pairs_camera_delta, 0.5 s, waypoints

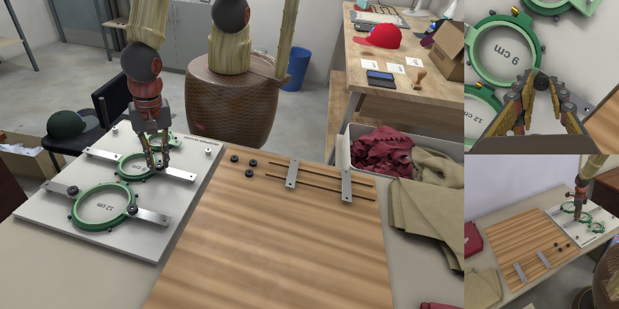R -203 20 740, -4 77 64, 95 -17 28, 22. Base. Camera 559, 4 -77 -64

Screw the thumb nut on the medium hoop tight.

position x=+0 y=+0 z=+0 rotation rx=+0.0 ry=+3.4 rz=+2.9 grip=+10 | base forward=+0 left=+1 turn_left=+0.0
